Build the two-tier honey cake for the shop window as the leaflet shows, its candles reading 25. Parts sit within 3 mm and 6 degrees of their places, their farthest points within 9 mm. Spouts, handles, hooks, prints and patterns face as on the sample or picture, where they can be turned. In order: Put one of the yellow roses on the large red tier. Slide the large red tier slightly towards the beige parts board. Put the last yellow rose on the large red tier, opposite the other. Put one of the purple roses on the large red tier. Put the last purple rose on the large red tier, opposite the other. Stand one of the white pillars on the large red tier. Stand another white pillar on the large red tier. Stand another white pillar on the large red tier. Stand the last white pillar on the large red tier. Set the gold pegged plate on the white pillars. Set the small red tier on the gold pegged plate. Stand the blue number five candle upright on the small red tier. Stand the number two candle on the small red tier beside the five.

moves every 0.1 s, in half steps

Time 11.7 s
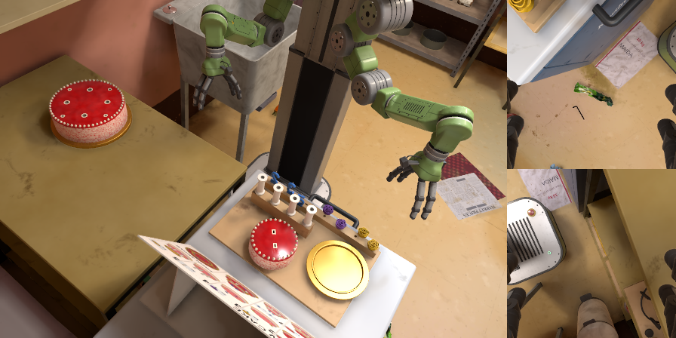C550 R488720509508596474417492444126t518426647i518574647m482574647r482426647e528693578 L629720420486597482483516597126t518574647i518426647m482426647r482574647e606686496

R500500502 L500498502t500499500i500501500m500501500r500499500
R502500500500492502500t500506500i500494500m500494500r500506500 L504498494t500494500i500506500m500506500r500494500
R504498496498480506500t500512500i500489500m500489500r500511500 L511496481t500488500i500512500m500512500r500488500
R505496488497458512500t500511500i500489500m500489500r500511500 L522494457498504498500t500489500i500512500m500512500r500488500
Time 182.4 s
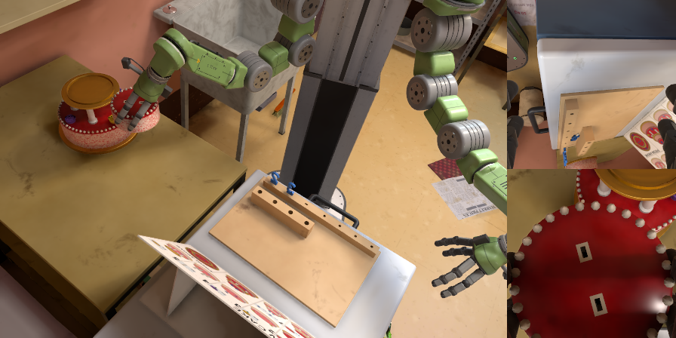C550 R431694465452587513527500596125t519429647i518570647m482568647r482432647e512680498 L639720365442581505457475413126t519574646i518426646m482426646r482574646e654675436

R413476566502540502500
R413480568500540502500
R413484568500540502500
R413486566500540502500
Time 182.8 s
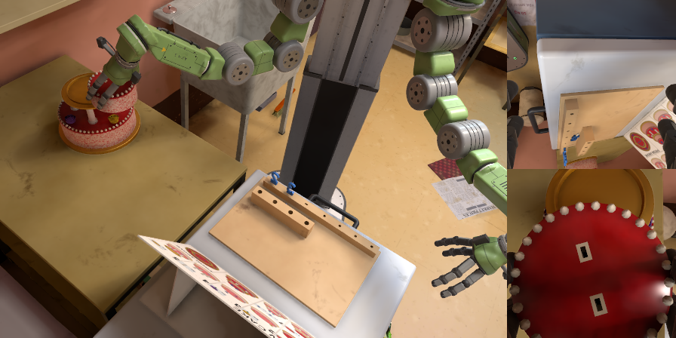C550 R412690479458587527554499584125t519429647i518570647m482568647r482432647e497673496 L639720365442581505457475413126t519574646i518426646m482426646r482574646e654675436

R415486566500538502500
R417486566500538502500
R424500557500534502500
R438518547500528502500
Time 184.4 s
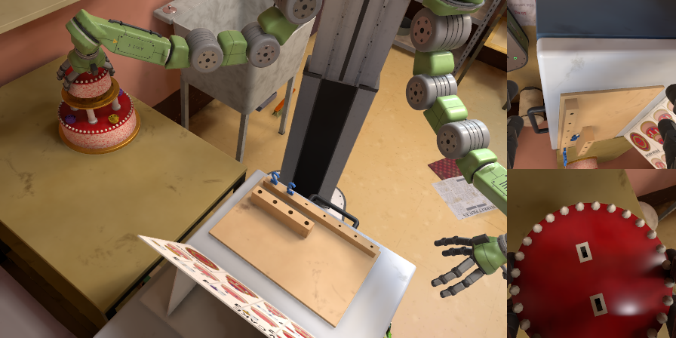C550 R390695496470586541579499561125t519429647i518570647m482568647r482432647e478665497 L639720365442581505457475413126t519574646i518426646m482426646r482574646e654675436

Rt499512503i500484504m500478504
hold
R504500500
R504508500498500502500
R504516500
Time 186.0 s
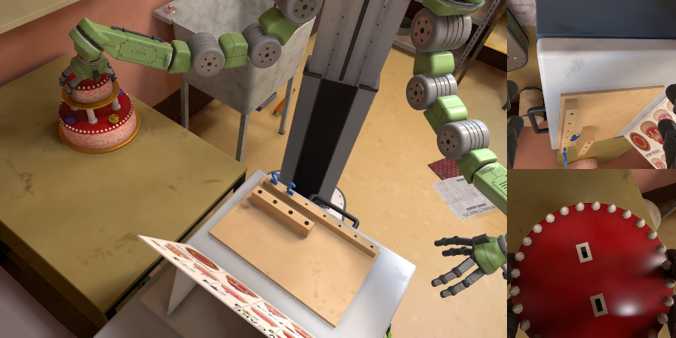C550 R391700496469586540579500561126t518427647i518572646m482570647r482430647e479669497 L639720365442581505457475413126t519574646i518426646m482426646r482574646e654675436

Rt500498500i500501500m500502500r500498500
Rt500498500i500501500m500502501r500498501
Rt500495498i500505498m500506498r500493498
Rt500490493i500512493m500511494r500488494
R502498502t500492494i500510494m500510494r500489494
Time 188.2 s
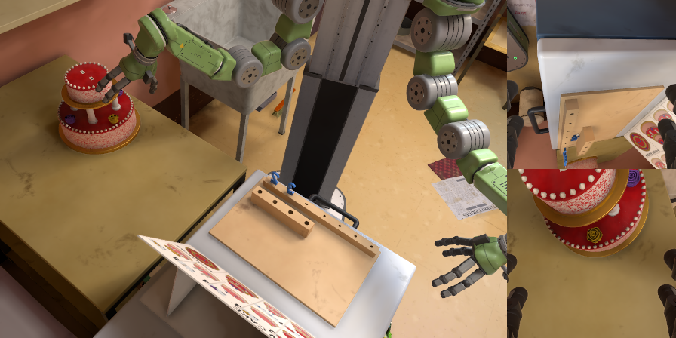C550 R428688473455588514571525566126t518425646i518573647m482573647r482428647e508679499 L639720365442581505457475413126t519574646i518426646m482426646r482574646e654675436

R596522444480490495500i500501500
R596522444480490495500e557520518
R596522444480490493500e555516520
R594524446480488491500e549514520
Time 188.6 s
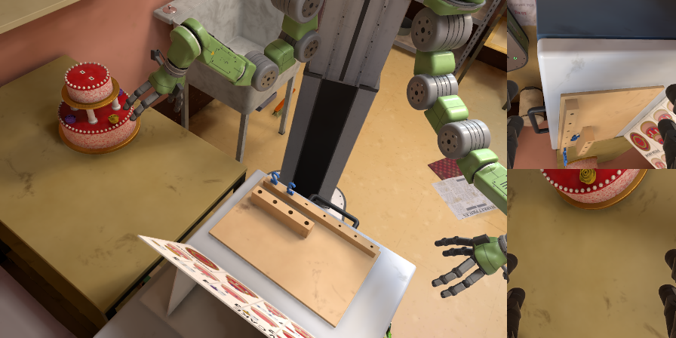C550 R448693461457590498567533567126t518426646i518574647m482574647r482426647e520683502 L639720365442581505457475413126t519574646i518426646m482426646r482574646e654675436

R594524446481488489500e543514518
R594522444481488487500e537512516
R594522444481488485500e531510515
R594522444483488483500e527510513
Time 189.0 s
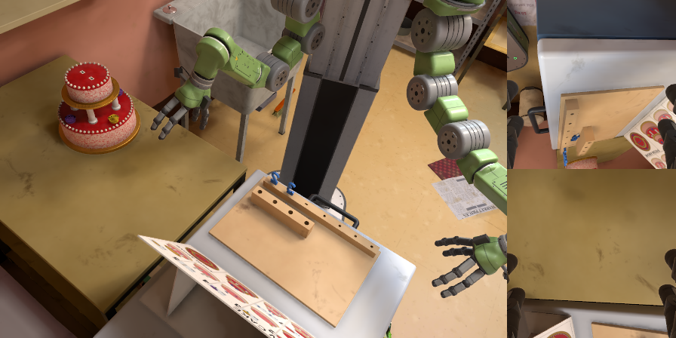C550 R468697449465592483564537568126t518426646i518574647m482574647r482426647e529686506 L639721365442581505457475413126t519574646i518426646m482426646r482574646e654675436

R594522446485488481500
R594522446485488481500
R594522444487488479500e514512501
R594522444489488478500
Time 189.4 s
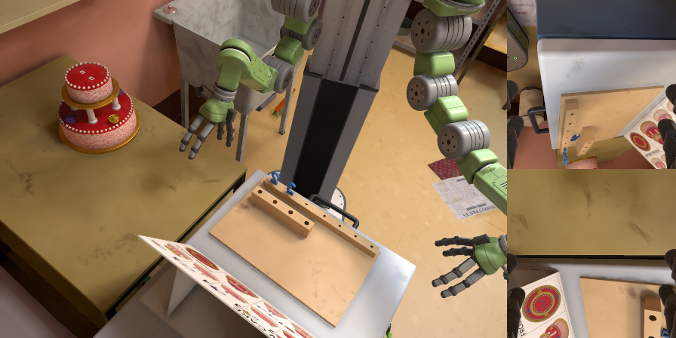C550 R487701437479593472563535569126t518426646i518574647m482574647r482426647e532689507 L640721365442581506457475413126t519574646i518426646m482426646r482574646e654675436

R594522444491490478500
R594522444493490478500
R594522442495490478500
R592522442499490478500
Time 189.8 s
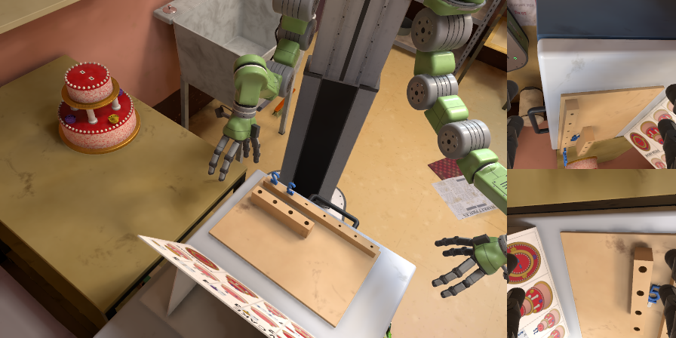C550 R507706424494594467562529572126t518426646i518574647m482574647r482426647e534691504 L640721365442581505457475413126t519574646i518426646m482426646r482574646e654675436

R592522442501492480500
R592524444501492480500
R592528444503492482500
R590534446505494484500
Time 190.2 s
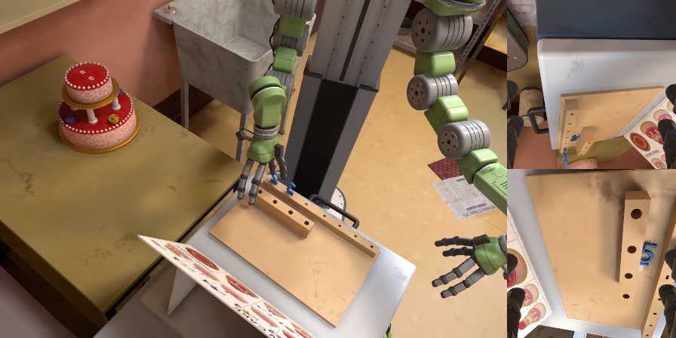C550 R527711412508595469561520577126t518426646i518574647m482574647r482426647e535693496 L640721365442581505457475413126t519574646i518426646m482426646r482574646e654675436

R586542448507494486500
R570554457505496488500
R551560468504496492500
R527554485
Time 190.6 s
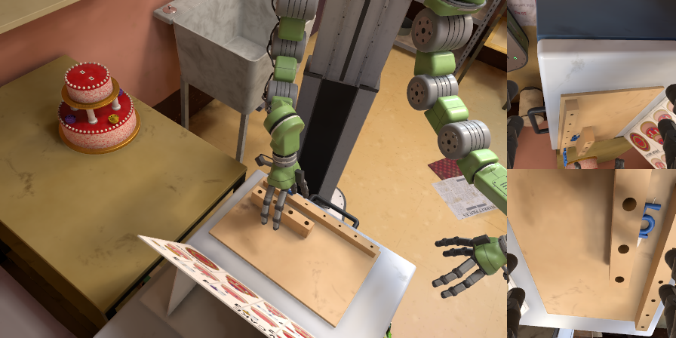C550 R542721403516595474560511579126t518426646i518574647m482574647r482426647e537696488 L640721365442581505457475413126t519574646i518426646m482426646r482574646e654675436

R510540496500500498500
R502522504
hold
hold
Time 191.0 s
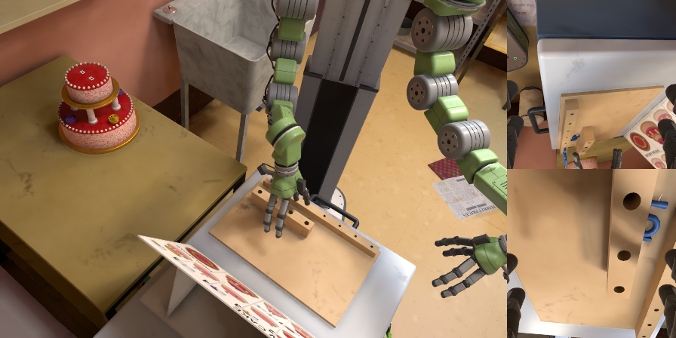C550 R543727403517595474560511579126t518426646i518574647m482574647r482426647e538699489 L640720365442581505457475413126t519574646i518426646m482426646r482574646e654675436

hold
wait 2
R496500502
R494500502
hold
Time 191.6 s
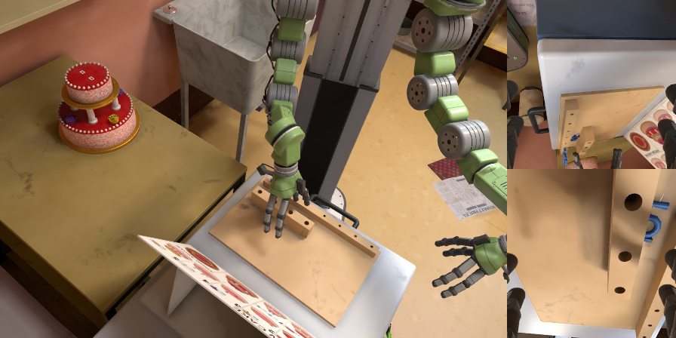C550 R543727402517595474560511579126t518426646i518574647m482574647r482426647e538699489 L640721365442581505457475413126t519574646i518426646m482426646r482574646e654675436

hold
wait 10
R498506504t500506501i500494500m500495500r500506500
R500516504i500489500m500489500r500511500
R500522502t500506501
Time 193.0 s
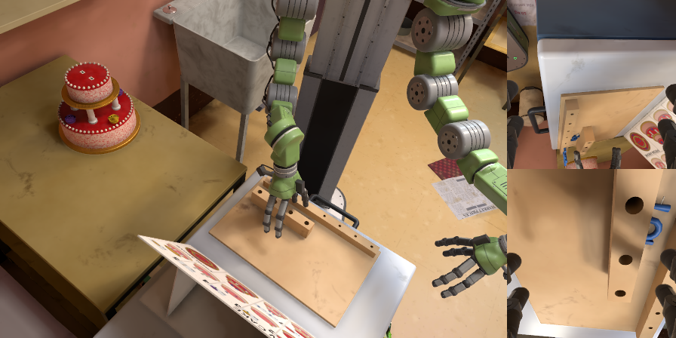C550 R543728403517595474560511579121t518431647i518568647m482568647r482432647e538699490 L640721365442581505457475413126t519574646i518426646m482426646r482574646e654675436

R500522502i500497499m500497499r500503499
R498522502t500502500i500499500m500499500r500501500
R498524502t500502500r500501500
R498522502t500503499i500499500m500499500
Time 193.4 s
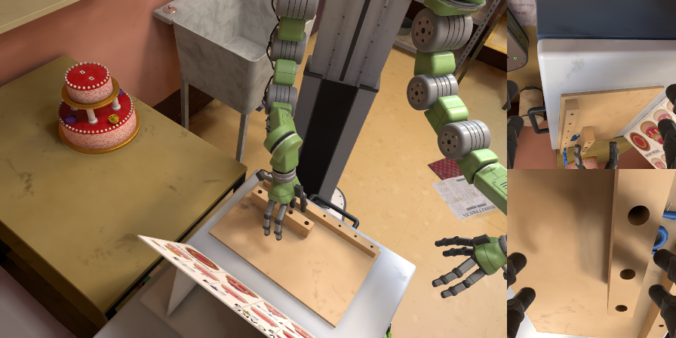C550 R543734402517595474560511579113t518434647i518564647m482564647r482436647e538701491 L640721365442581505457475413126t519574646i518426646m482426646r482574646e654675436

R498522502t500501500i500496501m500496501r500504501
R498522502t500506501i500489501m500489501r500511501
R500520502t500502500i500498500m500498500r500502500
R500516504t500501499i500503499m500503499r500497499
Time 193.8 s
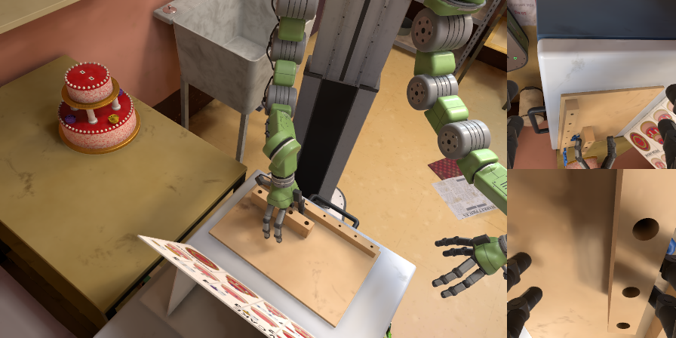C550 R543738402517595475560510579102t518439648i518557648m482557648r482443648e538702492 L640721365442581505457475413126t519574646i518426646m482426646r482574646e654675436

R498514502t500498499
Ri500505499
hold
R500502504
hold
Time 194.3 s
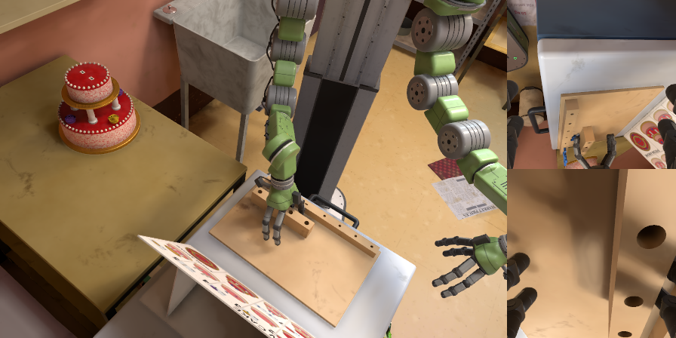C550 R543740402517595475560510579109t518437647i518562646m482562647r482438647e538703492 L640721365442581505457475413126t519574646i518426646m482426646r482574646e654675436

hold
R506502504i500502500
R516504503
R526504497
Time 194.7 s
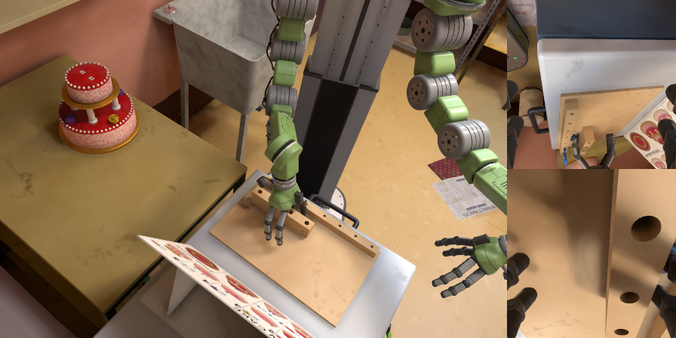C550 R545740402517595475560510580110t518437647i518563646m482562647r482438647e538703492 L640720365442581505457475413126t519574646i518426646m482426646r482574646e654675436

R532504489
R535504482
R537504478
R539504474i500499501
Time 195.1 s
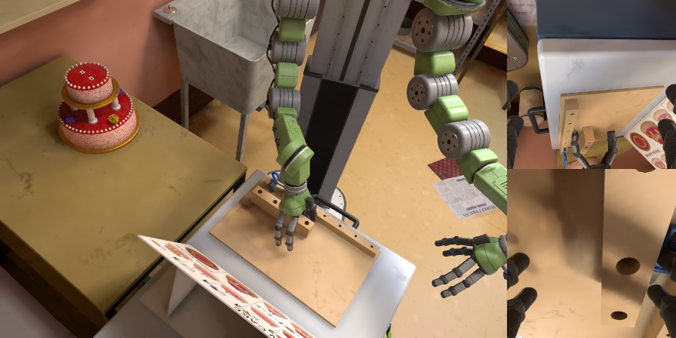C550 R551740399517595475560510580113t518437647i518566646m482562647r482438647e540702488 L640721365442581505457475413126t519574646i518426646m482426646r482574646e654675436

R541502472i500498501
R541502472i500497501
R541502472i500497501
R541502472i500496501
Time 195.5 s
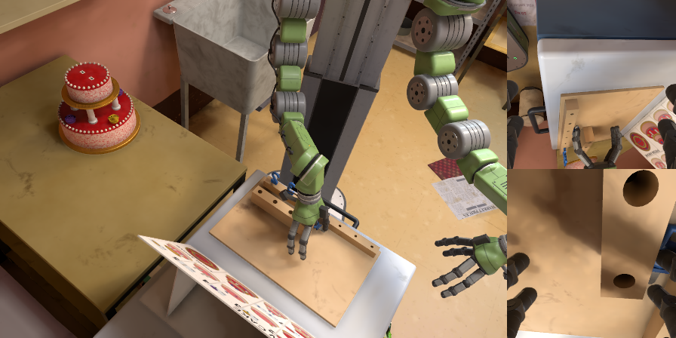C550 R561740392517595475560510580112t518437647i518565646m482562647r482438647e543700482 L640721365442581505457475413126t519574646i518426646m482426646r482574646e654675436

R539502470
R535502466i500496501
R528502463
R516502457i500496502
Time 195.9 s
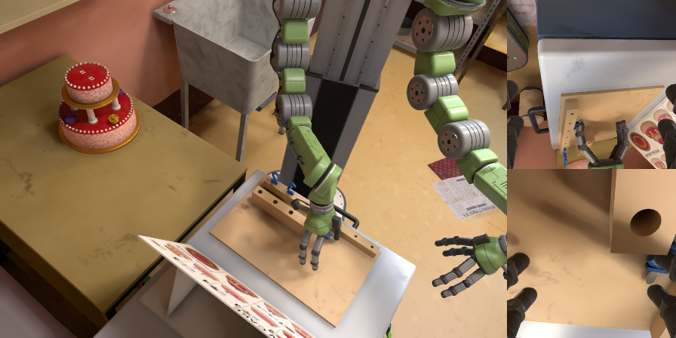C550 R568740384517595476560510580112t518437647i518565646m482562647r482438647e546697476 L640720365442581505457475413126t519574646i518426646m482426646r482574646e654675436

R504502454i500495502
R496502450
R494502452i500493502
R492502458
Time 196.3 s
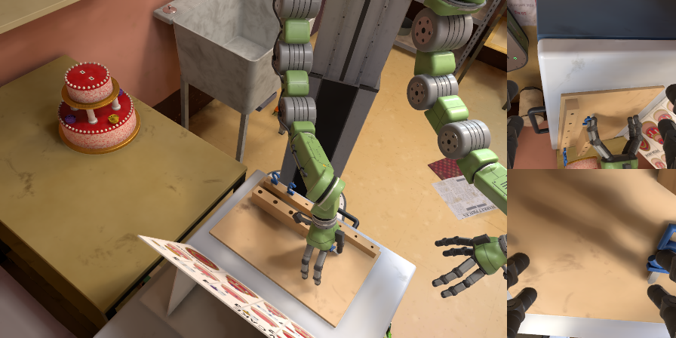C550 R568740374518595476560509580113t518437647i518565647m482562647r482438647e547691466 L640721365442581505457475413126t519574646i518426646m482426646r482574646e654675436

R495502466i500492501
R495502482
Ri500492501
R496502502
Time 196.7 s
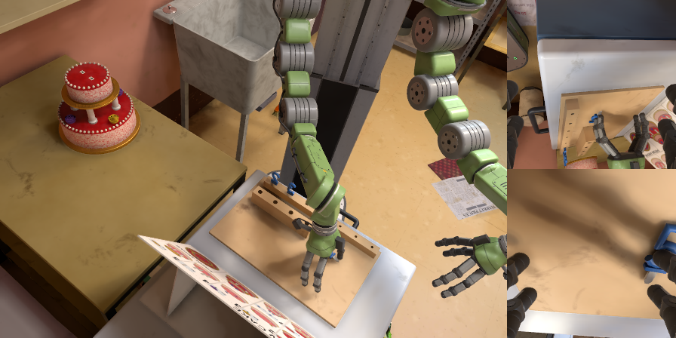C550 R568740370518595475560510580110t518437647i518563646m482562647r482438647e547688462 L640721365442581505457475413126t519574646i518426646m482426646r482574646e654675436

hold
hold
R498504502
R498496502
R498484502
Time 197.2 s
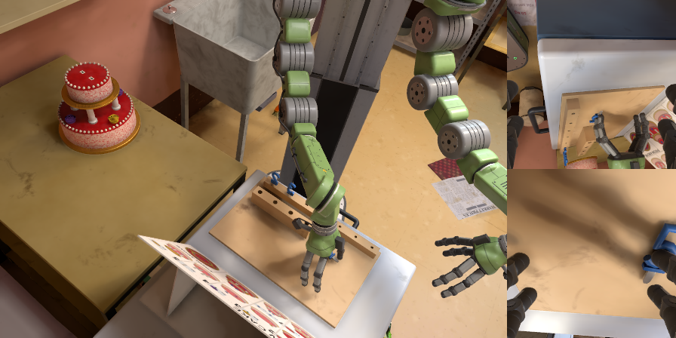C550 R567740370517595475560510579107t518437647i518560647m482562647r482438647e547688462 L640721365442581505457475413126t519574646i518426646m482426646r482574646e654675436

R498474502t500506500i500494500m500495500r500506500
R500466504t500511500i500492499m500489500r500511500
R500470510502502502500t500511500i500490499m500488500r500512500
R503476514504504502500t500509500i500489499m500488500r500512500
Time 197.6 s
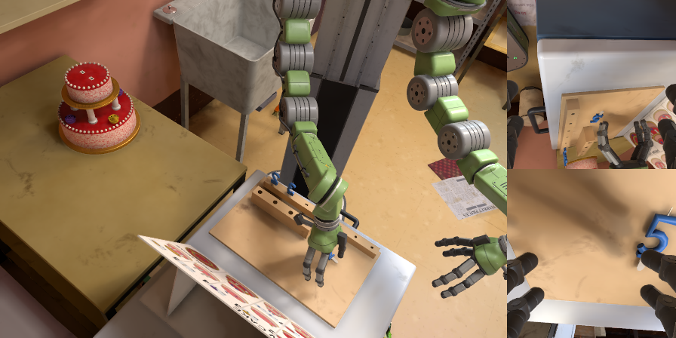C550 R568734371517595475560510579088t518446647i518551647m482553647r482447646e547687463 L640721365442581506457475413126t519574646i518426646m482426646r482574646e654675436

R503486516506504504500t500506500i500488493m500488497r500512496
R503492516508504504500t500505500i500487489m500488493r500512492
R503498516508504504500t500506499i500487485m500487487r500513486
R505502516506506504500t500507496i500489490m500488487r500512488
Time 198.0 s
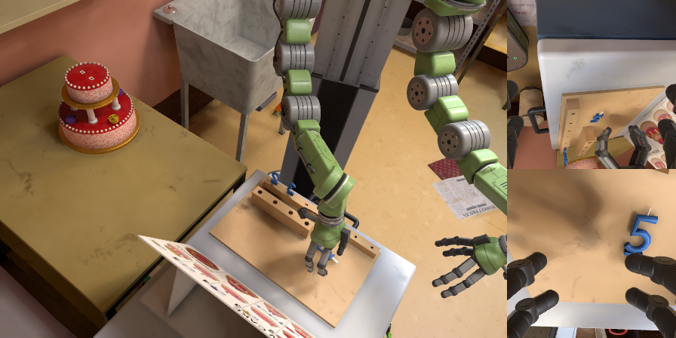C550 R568733374514597479563508578064t518454646i518534636m482537640r482463639e549686462 L640721365442581505457475413126t519574646i518426646m482426646r482574646e654675436

R505504518506506504500t500509492i500492495m500489491r500511492
R503502518508504504500t500509489i500498499m500497496r500504497
R503502518508504504500t500512488i500497500m500498499r500503499
R503502516506504504500t500510492m500497500r500502500
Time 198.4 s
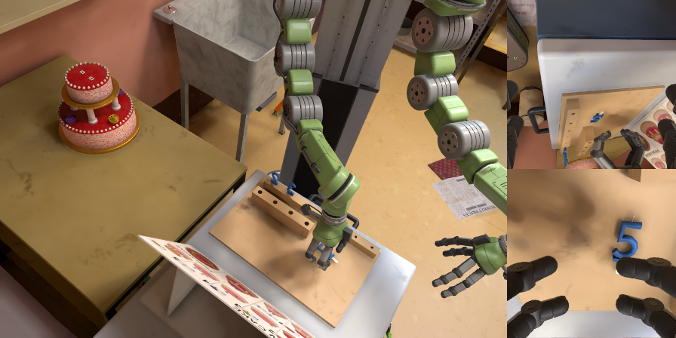C550 R569734377510598484565506576045t518466635i518528631m482529631r482472631e550686462 L640721365442581505457475413126t519574646i518426646m482426646r482574646e654675436

R503504518506504504500t500507497i500499499m500499499r500501499
R505504518508504504500t500497504i500495498m500495498r500505498
R505504518508506504500t500494503i500500499m500499500r500501500
R503502516506506504500t500500498
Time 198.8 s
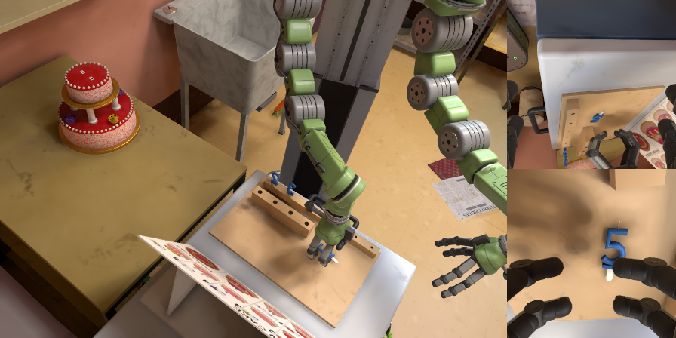C550 R570735379507599488567504574038t518470634i518524630m482526630r482475630e551685462 L640721365442581505457475413126t519574646i518426646m482426646r482574646e654675436

R503502516506504504500i500502501
R503504518506504504500t500504497
R505504518506504504500t500502499
R503504518508506504500t500503500
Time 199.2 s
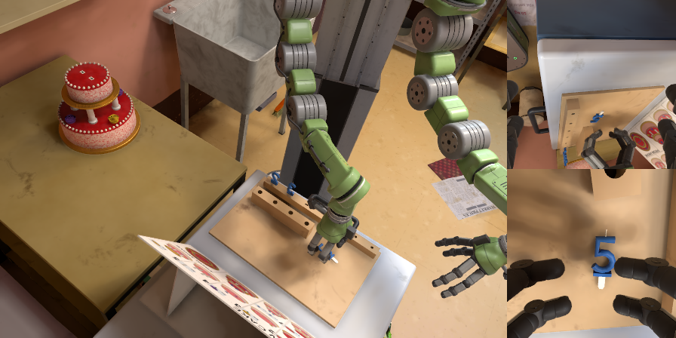C550 R571736383504600493570503571038t518472631i518526631m482526631r482474631e552685463 L640721365442581505457475413126t519574646i518426646m482426646r482574646e654675436

R505502516508506504500
R503502516506504504500
R503502516506504504500
R503502516506504504500
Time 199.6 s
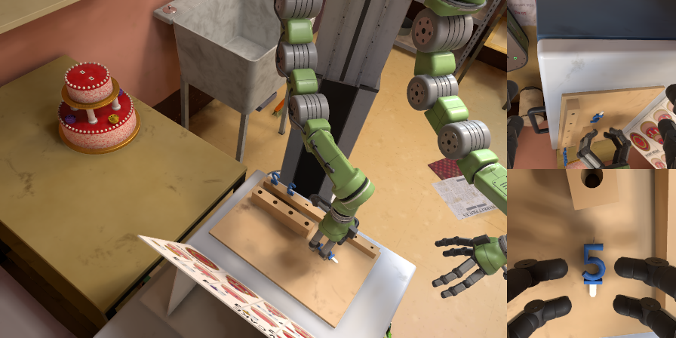C550 R572737386501600498572501569036t518474631i518526631m482526631r482474631e554684462 L640721365442581505457475413126t519574646i518426646m482426646r482574646e654675436

R503502512504504502500
R500500508
R498498504502500500500
hold
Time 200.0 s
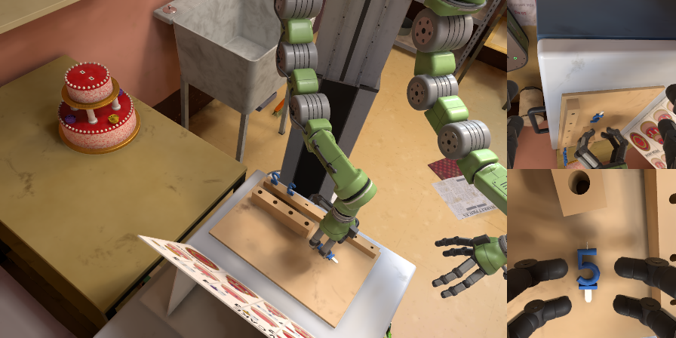C550 R572737387500600500574500568036t518474631i518526631m482526631r482474631e554684462 L640721365442581505457475413126t519574646i518426646m482426646r482574646e654675436

hold
hold
R500510500498502500500
R502524496
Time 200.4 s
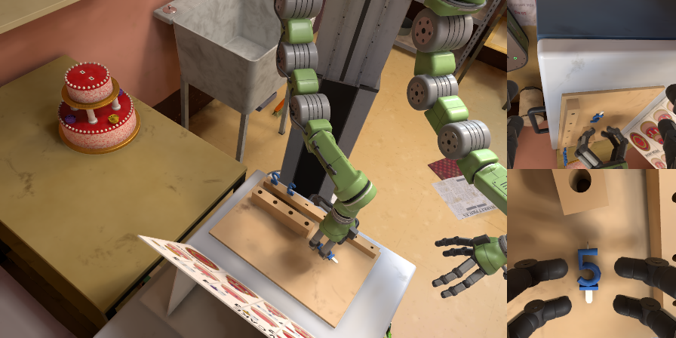C550 R572739387500600500574500567036t518474631i518526631m482526631r482474631e554684462 L640721365442581505457475413126t519574646i518426646m482426646r482574646e654675436

R502534494500504500500
R500536494500504498500
R500532498
R498524500
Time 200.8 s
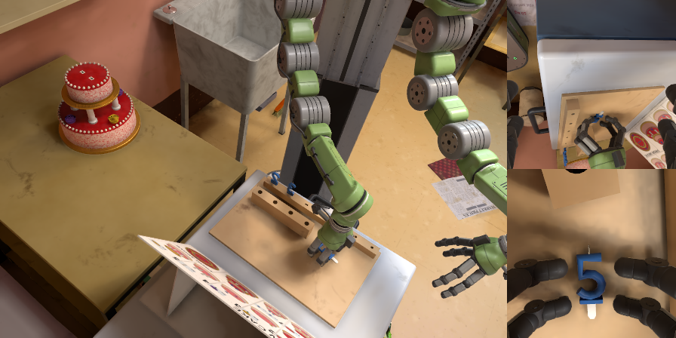C550 R573746385500600500575500566036t518474631i518526631m482526631r482474631e554685461 L640721365442581505457475413126t519574646i518426646m482426646r482574646e654675436

R498512502
hold
hold
Rt500502500i500497500m500497500r500503500
Rt500504500i500495500m500495500r500505500
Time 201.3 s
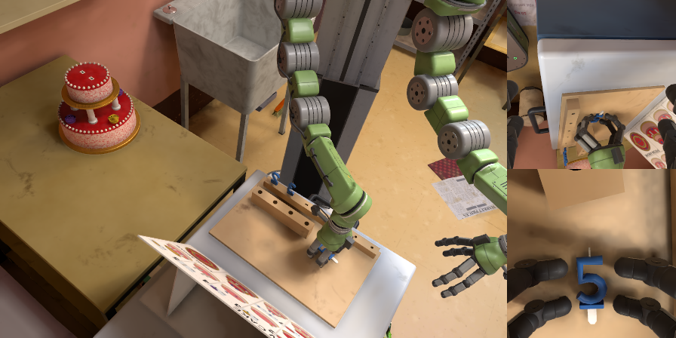C550 R573747385500600500575500566035t518474631i518526631m482526631r482475631e554686461 L640721365442581505457475413126t519574646i518426646m482426646r482574646e654675436

Ri500495500m500495500r500505500
Rt500504500i500495500m500495500r500505500
Ri500495500m500495500r500505500
Rt500502500i500495500m500495500r500505500
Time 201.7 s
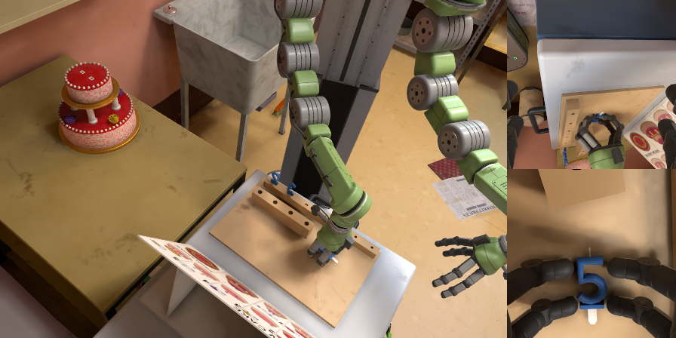C550 R573747385500600500575500566024t518479631i518520631m482520631r482481631e554686461 L640721365442581505457475413126t519574646i518426646m482426646r482574646e654675436

Rt500503500i500495500m500495500r500505500
Rt500504500i500495500m500499500r500501500
Rt500504500i500495500
Rt500500499i500498499m500497498r500503498
